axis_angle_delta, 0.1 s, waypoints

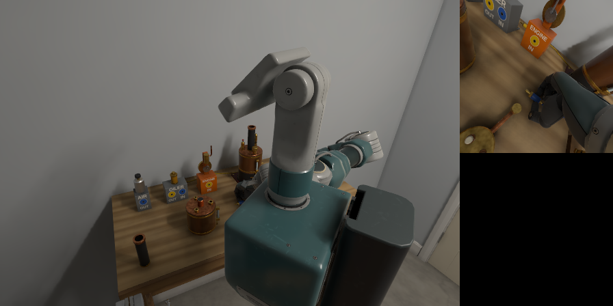R 345 -354 -4, 5 12 -99, 93 -37 0, 6, tips 17 31 106, 18 61 108, 6 44 74, -10 41 66, -21 39 59. Base. Camera -63 354 701, 48 -73 -49, -83 -56 0

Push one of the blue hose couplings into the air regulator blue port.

position: 0.0 0.0 -0.1; gripper: 0.2; thumb: 0.0 0.2 0.0; index: 0.1 -0.5 0.0; middle: 0.0 0.0 0.0; ring: 0.0 0.0 0.0; little: 0.0 0.0 0.0
base: 0.0 0.0 0.0
